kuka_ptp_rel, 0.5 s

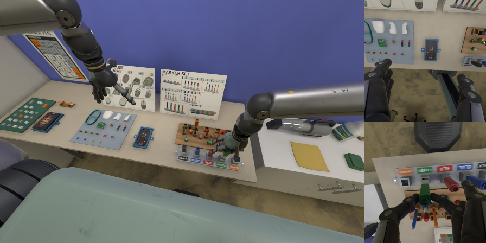R joints 107 33 -122 127 -64 -1 87, 401 -155 139, 0 -1 -100, -3 100 -1, 17, tips 0 -19 145, 23 78 145, 0 16 146, -23 78 145. L joints 147 60 -138 116 -83 24 -134, 447 378 329, 0 0 -100, 0 -100 0, 126, tips 0 76 145, 23 -74 147, 0 -74 147, -23 -74 147. Torso joints 806. Base. Camera 126 17 703, 57 12 -81, 21 -98 0

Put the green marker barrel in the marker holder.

R: PTP_REL {A1 -0.30, A2 -0.33, A3 -0.12, A4 -0.06, A5 0.01, A6 -0.42, A7 -0.25}
R: GRIP(1.9)
